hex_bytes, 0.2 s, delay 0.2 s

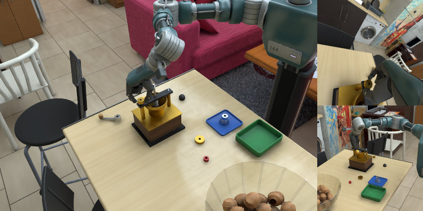R -104 624 720, 0 100 0, -100 0 7, 14, tips 15 27 124, 15 68 125, 6 44 74, -10 41 66, -21 39 60. Camera 796, -5 67 74, 100 7 0

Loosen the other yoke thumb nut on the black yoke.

7F580A80A7FC7F86CFEB6800800800800800800800800800800800800800800800
